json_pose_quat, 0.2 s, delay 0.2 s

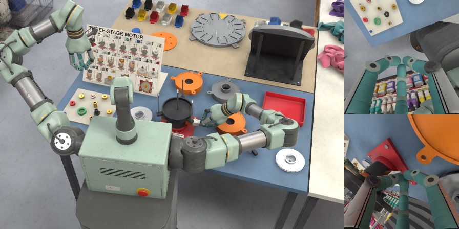R 462 -237 858, 11 65 -76, -92 -23 -33, 1, tips 0 -4 143, 10 6 147, -5 9 145. L 376 246 1219, 0 0 -100, 0 -100 0, 5, tips 0 11 147, 9 -5 146, -9 -5 146. Base. Camera -742 -262 2211, 67 9 -74, 13 -99 0
{"right": {"position": [0.462, -0.237, 0.858], "rotation": [0.317, -0.769, 0.535, 0.149], "gripper": 0.001, "thumb": [0.000, -0.004, 0.143], "index": [0.010, 0.006, 0.147], "middle": [-0.005, 0.009, 0.145]}, "left": {"position": [0.376, 0.246, 1.219], "rotation": [0.001, -1.000, 0.000, 0.001], "gripper": 0.005, "thumb": [0.000, 0.011, 0.147], "index": [0.009, -0.005, 0.146], "middle": [-0.009, -0.005, 0.146]}, "base": [0.000, 0.000, 0.000]}

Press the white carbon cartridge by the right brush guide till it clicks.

{"right": {"position": [0.451, -0.265, 0.878], "rotation": [0.312, -0.777, 0.525, 0.151], "gripper": 0.032, "thumb": [0.000, -0.036, 0.153], "index": [0.011, 0.006, 0.147], "middle": [-0.024, 0.004, 0.150]}, "left": {"position": [0.376, 0.251, 1.218], "rotation": [0.000, -1.000, 0.000, 0.001], "index": [0.009, -0.006, 0.146], "middle": [-0.009, -0.006, 0.146]}, "base": [0.000, 0.001, 0.003]}
